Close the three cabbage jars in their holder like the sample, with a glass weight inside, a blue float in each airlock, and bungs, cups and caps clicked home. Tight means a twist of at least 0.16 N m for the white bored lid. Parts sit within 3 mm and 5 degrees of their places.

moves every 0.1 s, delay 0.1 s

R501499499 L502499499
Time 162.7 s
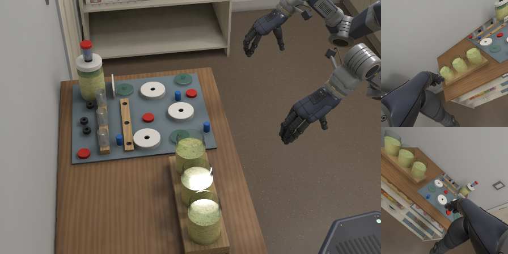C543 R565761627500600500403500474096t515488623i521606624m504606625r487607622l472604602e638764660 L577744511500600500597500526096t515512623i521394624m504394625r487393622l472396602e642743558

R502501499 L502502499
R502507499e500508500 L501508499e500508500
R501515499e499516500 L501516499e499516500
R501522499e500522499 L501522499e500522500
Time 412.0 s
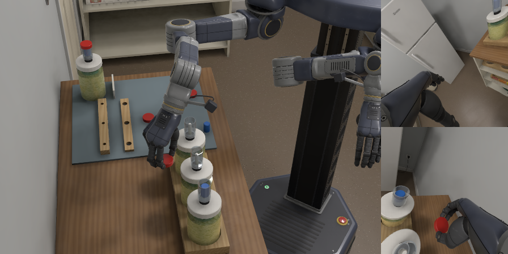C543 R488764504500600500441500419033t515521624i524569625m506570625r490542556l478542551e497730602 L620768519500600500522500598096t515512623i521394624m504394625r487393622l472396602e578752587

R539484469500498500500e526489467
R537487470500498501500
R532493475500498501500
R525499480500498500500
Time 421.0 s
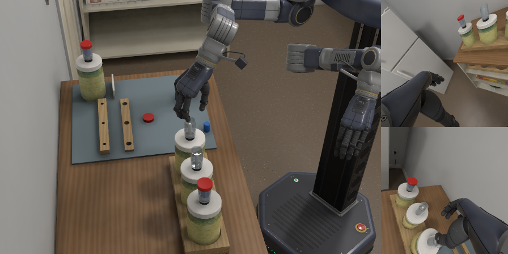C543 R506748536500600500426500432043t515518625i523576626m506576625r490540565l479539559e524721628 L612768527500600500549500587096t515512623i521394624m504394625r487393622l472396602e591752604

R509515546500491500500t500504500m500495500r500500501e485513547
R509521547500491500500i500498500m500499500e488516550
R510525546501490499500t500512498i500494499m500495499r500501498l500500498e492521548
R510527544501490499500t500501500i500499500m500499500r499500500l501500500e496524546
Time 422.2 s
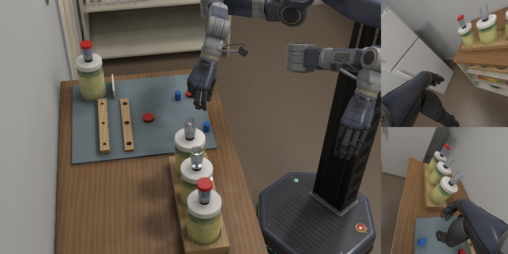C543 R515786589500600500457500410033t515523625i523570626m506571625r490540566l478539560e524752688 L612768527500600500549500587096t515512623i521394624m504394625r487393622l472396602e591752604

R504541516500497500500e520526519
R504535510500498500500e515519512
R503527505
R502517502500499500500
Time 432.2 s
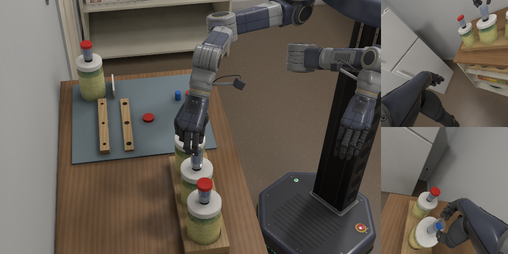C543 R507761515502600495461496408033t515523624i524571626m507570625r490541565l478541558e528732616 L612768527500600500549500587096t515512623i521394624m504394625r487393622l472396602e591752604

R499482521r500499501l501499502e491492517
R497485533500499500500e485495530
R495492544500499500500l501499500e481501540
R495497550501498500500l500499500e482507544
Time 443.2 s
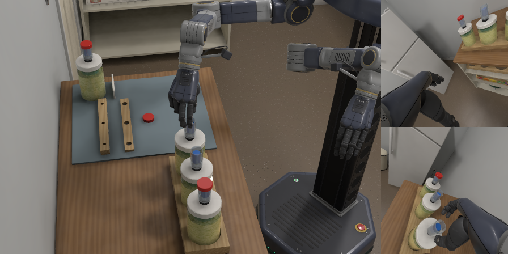C543 R503761545502600496474496404053t515513625i524581625m506581626r490542563l479539558e517738645 L612768527500600500549500587096t515512623i521394624m504394625r487393622l472396602e591752604

Rr500500502l500500502
Rl500500501
Rr500499501
R501495501
R500487503r500499501
R496484510501501500500
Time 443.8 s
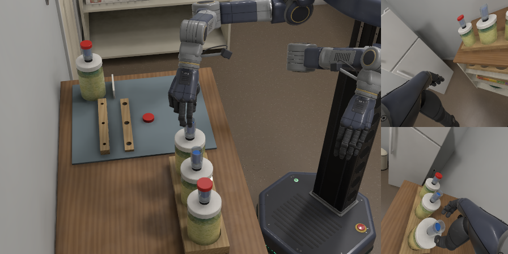C543 R502760545502600496474496404053t515513625i524581625m506581626r490541565l479539559e517737645 L612768527500600500549500587096t515512623i521394624m504394625r487393622l472396602e591752604

R491487518501503500500r500499501
R486497528500505500500
R482508536501506501500e498508531
R479517540501507501500e499510535
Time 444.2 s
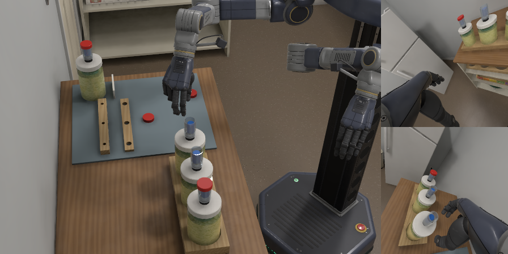C543 R497757554502600496469497405053t515513625i524581625m506581626r490540566l479539559e516736650 L612768527500600500549500587096t515512623i521394624m504394625r487393622l472396602e591752604

R479522540501507500500e501514534
R480526539501506500500e503517532
R480528538501506500500
R480530538501507500500
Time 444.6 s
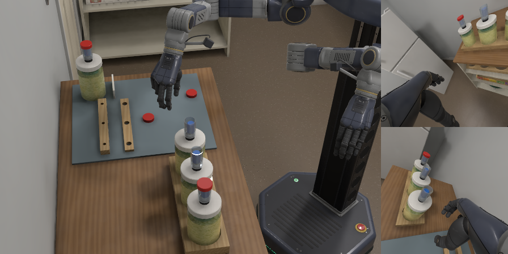C543 R487767572501600497459498409053t515513625i524581625m506581626r490540566l479539559e517742666 L612768527500600500549500587096t515512623i521394624m504394625r487393622l472396602e591752604

R481531537501506500500
R481532536501506501500e510518525
R482533535501506501500
R483534534501506500500
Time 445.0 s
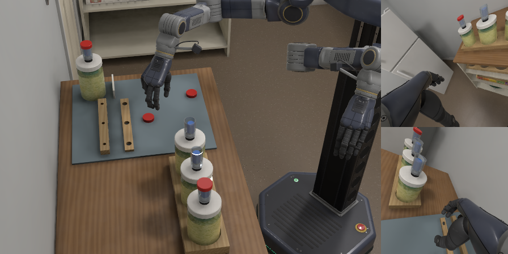C543 R478781588500600498450499413053t515513625i524581625m506581626r490540566l479539559e521751679 L612768527500600500549500587096t515512623i521394624m504394625r487393622l472396602e591752604

R483535533501506500500
R483536532501506501500e512518515
R484537530501505501500e512517513
R487535526501504500500e511516509
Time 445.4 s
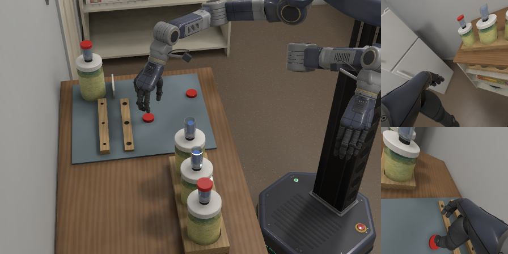C543 R470798603500600499443500418053t515513625i524581625m506581626r490540566l479539559e527760687 L612768527500600500549500587096t515512623i521394624m504394625r487393622l472396602e591752604

R491531519501503500500e509514505
R495523512500502501500
R498515506
R500508503500501500500
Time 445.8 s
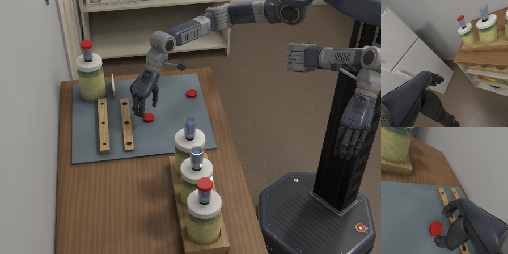C543 R466810610500600500440500420053t515513625i524581625m506581626r490540566l479539559e531767690 L612768527500600500549500587096t515512623i521394624m504394625r487393622l472396602e591752604

R501504501
hold
hold
hold
R503489497
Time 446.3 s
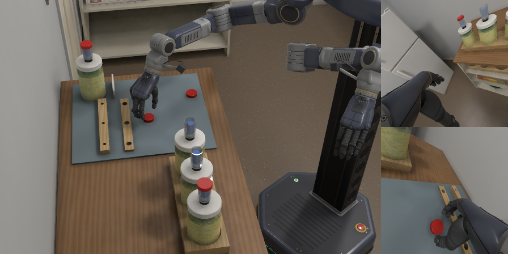C543 R465812611501600500439500421053t515513625i524581625m506581626r490540566l479539559e532768690 L612768527500600500549500587096t515512623i521394624m504394625r487393622l472396602e591752604

R506479493
R511470486
R516464480e489482495
R520461474e487478492
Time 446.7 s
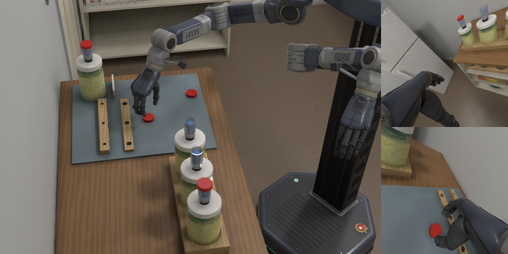C543 R468805608500600500439500421053t515513625i524581625m506581626r490540566l479539559e530765690 L612768527500600500549500587096t515512623i521394624m504394625r487393622l472396602e591752604

R523461470
R524462467
R524463467
R525464466e486477477
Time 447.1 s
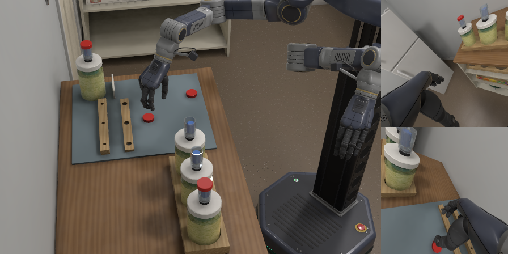C543 R477788595500600500439500421053t515513625i524581625m506581626r490540566l479539559e524756685 L612768527500600500549500587096t515512623i521394624m504394625r487393622l472396602e591752604

R527465465e487476475
R527466464e488476470
R527467464e490476468
R527468463e492476465
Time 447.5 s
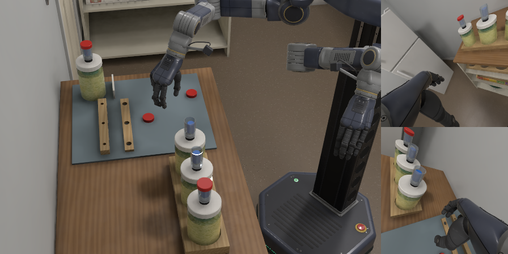C543 R487773580500600500439500421053t515513625i524581625m506581626r490540566l479539559e519746674 L612768527500600500549500587096t515512623i521394624m504394625r487393622l472396602e591752604

R528470463e494476462
R528473463
R527477463
R524485468
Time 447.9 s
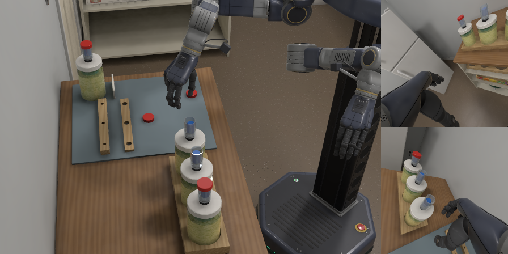C543 R499760563500600500439500421053t515513625i524581625m506581626r490540566l479539559e516736658 L612768527500600500549500587096t515512623i521394624m504394625r487393622l472396602e591752604

R519493475
R512501485
R506506494e501498494
R503505498e500501499
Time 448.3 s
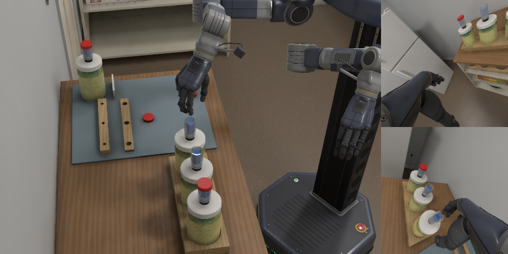C543 R507756552500600500439500421053t515513625i524581625m506581626r490540566l479539559e517733647 L612768527500600500549500587096t515512623i521394624m504394625r487393622l472396602e591752604

R502502500e500500498
Re500501498
hold
hold
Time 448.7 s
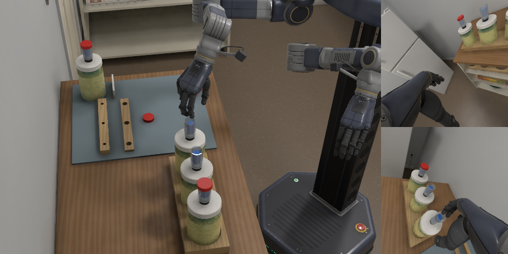C543 R507758552500600500439500421053t515513625i524581625m506581626r490540566l479539559e517732647 L612768527500600500549500587096t515512623i521394624m504394625r487393622l472396602e591752604

R501499500
hold
Rt500497501i499504501m500495498
Rt500490501i496512501m499479488
Rt500482500i494519500m499466469
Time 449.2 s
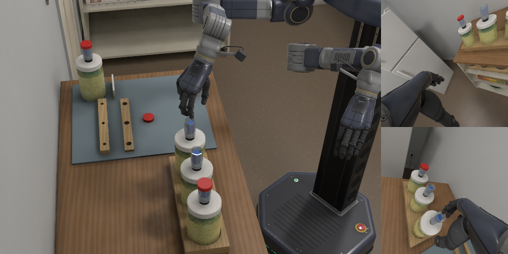C543 R507758551500600500439500421055t515511625i523584626m506577624r490540566l479539559e517733647 L612768527500600500549500587096t515512623i521394624m504394625r487393622l472396602e591752604

Rt501480498i494519498m500471460
Rt501486497i495512497m501487467
Ri497505498m501497481
Rt500497499m500499491
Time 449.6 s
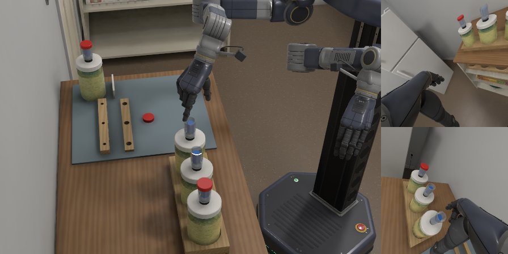C543 R507758551500600500439500421070t515490623i516605624m506544580r490540566l479539559e517733647 L612768527500600500549500587096t515512623i521394624m504394625r487393622l472396602e591752604

Rm500499496
Rt500502501i500497501
Rt500515502i500486502
Rt500516501i500483501
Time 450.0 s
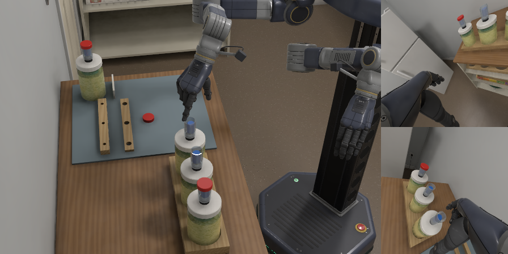C543 R507758551500600500439500421069t515489623i515603624m506544575r490540566l479539559e517733647 L612768527500600500549500587096t515512623i521394624m504394625r487393622l472396602e591752604

Rt500512500i500487500
Rt500509500i500489500
Rt500506500i500494500
Rt500507500i500495500
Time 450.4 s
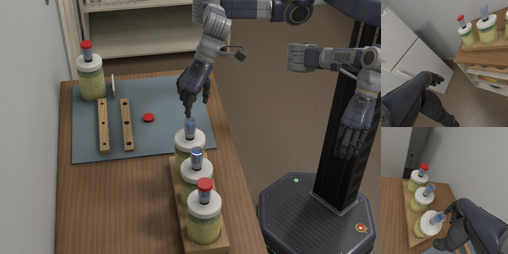C543 R507758551500600500439500421042t515507625i515584625m506544575r490540566l479539559e517733647 L612768527500600500549500587096t515512623i521394624m504394625r487393622l472396602e591752604

hold
Rt500499500
Rt500503500i500495500m500500498r500500499l500500499
Rt500502500i500499500m500500499r499500500l500500501
Rt500504500i500496500r500500499l500500499
Rt500501500i500502500m500500501r500500501l500500501
hold
Rt500499500
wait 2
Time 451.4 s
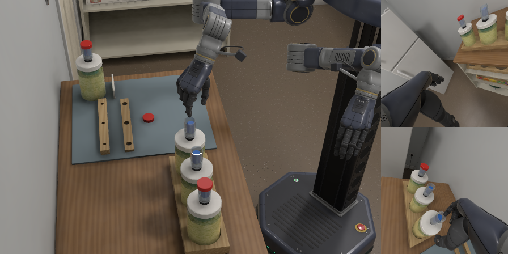C543 R507758551500600500439500421034t515513625i515580625m506544574r490540566l478539560e517733647 L612768527500600500549500587096t515512623i521394624m504394625r487393622l472396602e591752604

R503505501
R503510502
R502511502
R501510501
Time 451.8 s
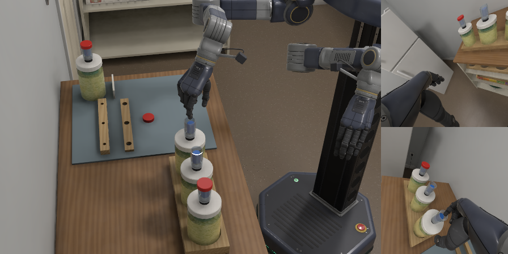C543 R508761552501600500439500421034t515513625i515580625m506544574r490540567l478539560e517734647 L612768527500600500549500587096t515512623i521394624m504394625r487393622l472396602e591752604

R501508500
R501506500
R500503501
R499501502
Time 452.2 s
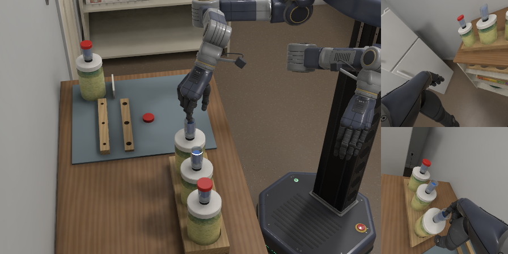C543 R508764552500600500439500421034t515513625i515580625m506544574r490540567l478539560e517737648 L612768527500600500549500587096t515512623i521394624m504394625r487393622l472396602e591752604

R498501502
R498501501
R499501501
hold
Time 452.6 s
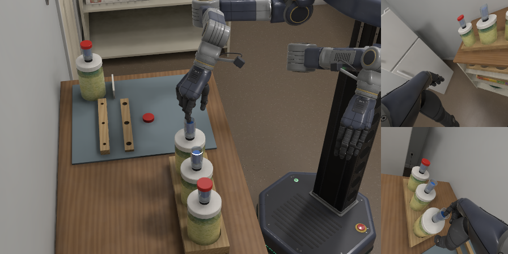C543 R507764552500600499439500421034t515513625i515580625m506544574r490540567l478539560e517737649 L612768527500600500549500587096t515512623i521394624m504394625r487393622l472396602e591752604

R502499500i499501500
R503496500
R502492500
R502488500
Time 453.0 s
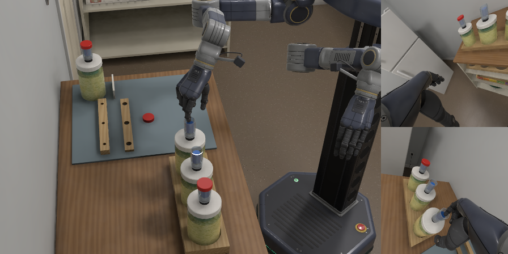C543 R507763552500600500439500421035t515513625i515581625m506544574r490540567l478539560e517737648 L612768527500600500549500587096t515512623i521394624m504394625r487393622l472396602e591752604

R503486500e501488496
R504487499e500489497
R503491499e501495497
hold
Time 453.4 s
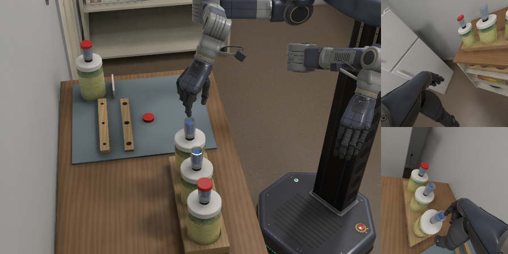C543 R507758552500600500439500421035t515513625i514581625m506544574r490540567l478539560e517733648 L612768527500600500549500587096t515512623i521394624m504394625r487393622l472396602e591752604

hold
hold
hold
hold
R502500501
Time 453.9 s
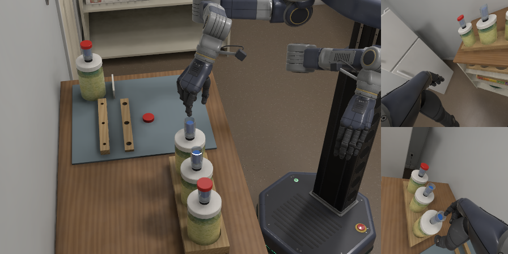C543 R507758552500600500439500421035t515513625i514581625m506544574r490540567l478539560e517732647 L612768527500600500549500587096t515512623i521394624m504394625r487393622l472396602e591752604

hold
R501500501
hold
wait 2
R499494504
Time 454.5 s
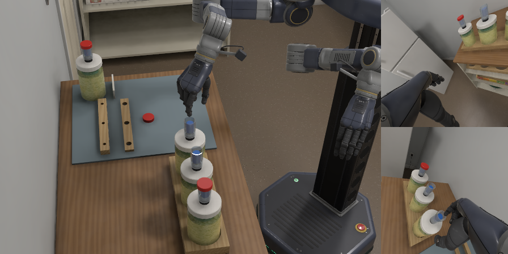C543 R507758552500600500439500421035t515513625i514581625m506544574r490540567l478539560e517733648 L612768527500600500549500587096t515512623i521394624m504394625r487393622l472396602e591752604

R495491510
R488496518
R483506526
R478516534e499513534
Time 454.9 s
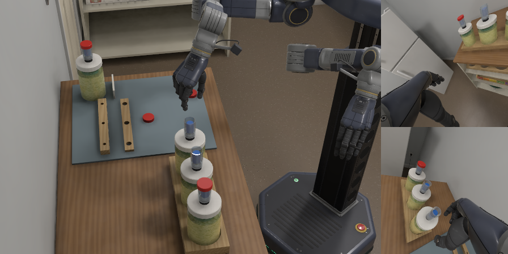C543 R503757558500600500439500421035t515513625i514581625m506544574r490540567l478539560e516733651 L612768527500600500549500587096t515512623i521394624m504394625r487393622l472396602e591752604

R475523538
R474527538
R474529537
R475531536e508522532
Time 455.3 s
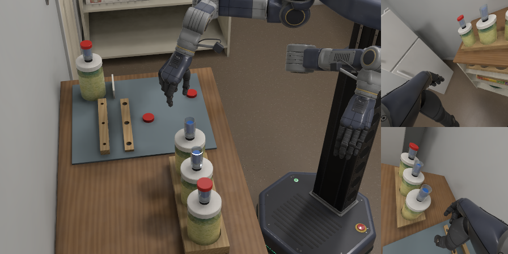C543 R492767574501600500439500421035t515513625i514581625m506544574r490540567l478539560e517741667 L612768527500600500549500587096t515512623i521394624m504394625r487393622l472396602e590752603

R476532536
R477533536
R477535535
R477535534e513522520
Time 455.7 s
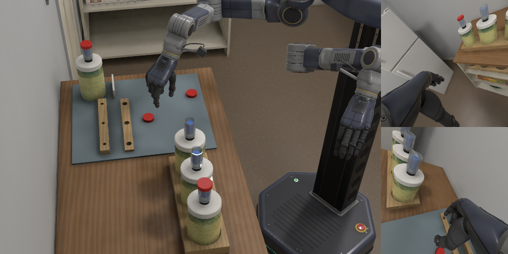C543 R480782590501600500439500421035t515513625i514581625m506544574r490540567l478539560e521752681 L612768527500600500549500587096t515512623i521394624m504394625r487393622l472396602e591752604

R478536533e513519518
R479538531e513519514
R481538528500500501500e512520510
R485534523e510518506
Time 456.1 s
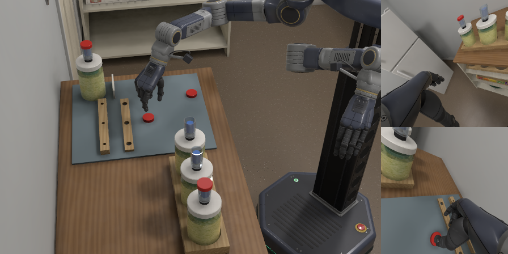C543 R470799604501600500439500421035t515513625i514581625m506544574r490540567l478539560e527761689 L612768527500600500549500587096t515512623i521394624m504394625r487393622l472396602e591752604

R490529517e508514503
R495521509
R499513504
R501506502
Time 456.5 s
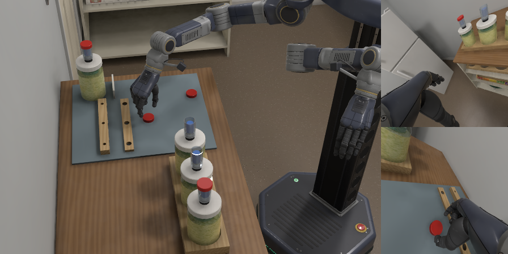C543 R466811611500600500439500421035t515513625i514581625m506544574r490540567l478539560e531767691 L612768527500600500549500587096t515512623i521394624m504394625r487393622l472396602e591752604

R501501501
R501500500
hold
hold
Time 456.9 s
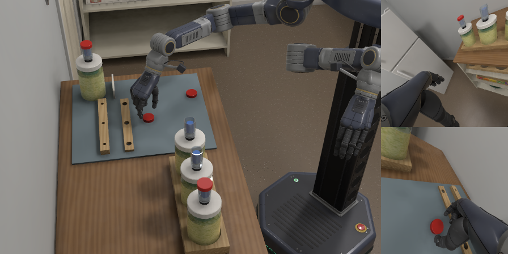C543 R466812611500600500439500421035t515513625i514581625m506544574r490540567l478539560e532768691 L612768527500600500549500587096t515512623i521394624m504394625r487393622l472396602e591752604

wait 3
R501498499
hold
R501498500
hold
hold
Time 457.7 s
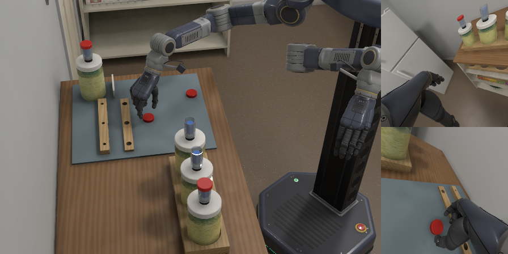C543 R465812611500600500439500421035t515513625i514581625m506544574r490540567l478539560e531768691 L612768527500600500549500587096t515512623i521394624m504394625r487393622l472396602e591752604

Ri501500500
Rt500497500i501503501m500500504
Rt500490501i503510501m499504521
Rt500483500i505519500m499525542
R502499500t501484499i506519498m500548543
Rt500486498i504510499m501556527
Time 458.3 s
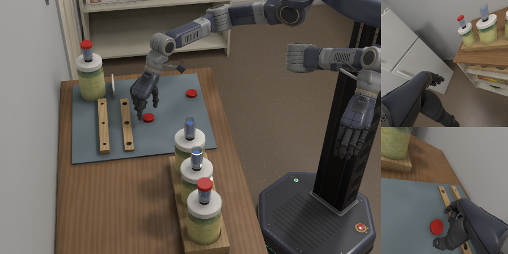C543 R465812611500600500439500421053t515503625i518593626m505548599r490540567l478539560e531768691 L612768527500600500549500587096t515512623i521394624m504394625r487393622l472396602e591752604

Ri504504499
Rt500495499i502503499m501517500
Rm500506499
hold
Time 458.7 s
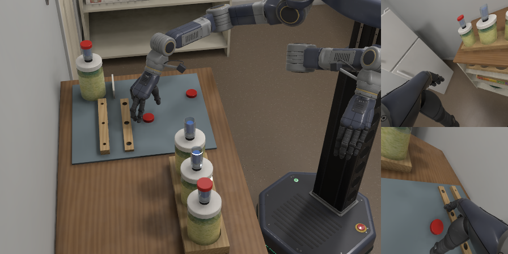C543 R466812611500600500439500421096t515489623i523602626m506604626r490540567l478539560e532768691 L612768527500600500549500587096t515512623i521394624m504394625r487393622l472396602e591752604

Rt500503501i501499500m500497500
R501502500t500511501i501490500m500488500
R501506500t500511501m500488500
R502509500t500512500i500494499m500488500
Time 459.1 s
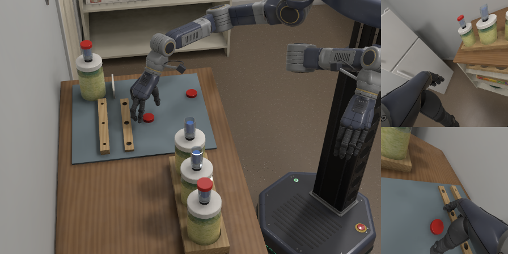C543 R465813611500600500439500421086t515496625i524594627m506598625r490540567l478539560e532769691 L612768527500600500549500587096t515512623i521394624m504394625r487393622l472396602e591752604

R502510500t499511500i500492499m500488500
R501508500t500512500i500490500m500488500
R501505500t500505500i500491500m500495500
R501503500t500504500m500496500
